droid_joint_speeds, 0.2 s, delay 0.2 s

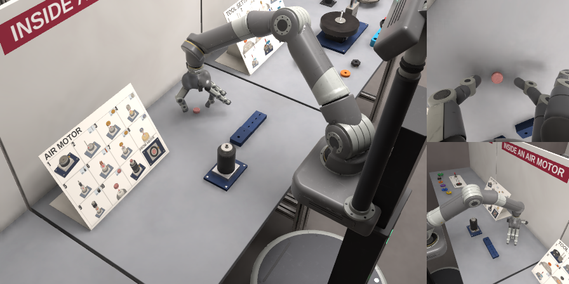R joints 24 49 27 82 -43 65 120, 696 -71 38, 0 0 -100, -61 -79 0, 70, tips 0 -48 175, 30 123 159, 0 45 177, -30 123 159. Torso joints 750. Base. Camera -190 1100 1311, 40 -58 -71, -82 -57 1

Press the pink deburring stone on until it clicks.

[-0.01, 0.03, -0.01, 0.00, 0.00, -0.03, 0.01, 0.60, 0.000, 0.028, -0.042, 0.000, 0.000, 0.000, 0.000, -0.038, -0.060, 0.000, 0.000, 0.000, 0.000, 0.000, 0.000, 0.00]
